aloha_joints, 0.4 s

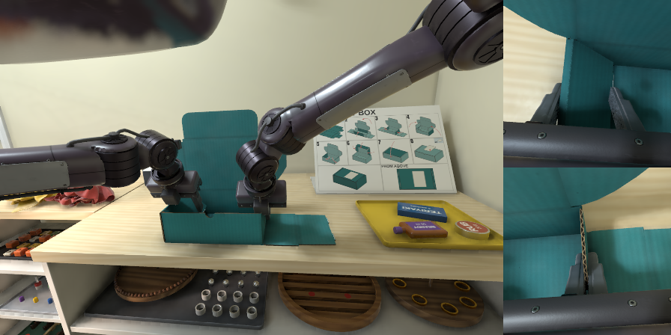R joints 58 36 -103 96 -26 -53 122, 501 -101 24, 57 0 -82, 1 -100 0, 2. L joints 2 22 -42 103 15 -66 33, 487 101 51, 54 1 -84, 1 -100 -1, 55. Torso joints 886. Base. Camera -59 -157 304, 95 14 -26, 13 -99 -5
[0.039, 0.391, -0.736, 1.796, 0.268, -1.144, 0.575, 0.50, 1.012, 0.622, -1.796, 1.673, -0.456, -0.933, 2.126, 0.02, 0.886, 0.000, 0.000, 0.000]

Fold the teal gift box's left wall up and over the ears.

[0.032, 0.376, -0.738, 1.740, 0.264, -1.090, 0.582, 0.49, 1.015, 0.618, -1.826, 1.667, -0.413, -0.928, 2.105, 0.00, 0.885, 0.000, 0.000, 0.000]
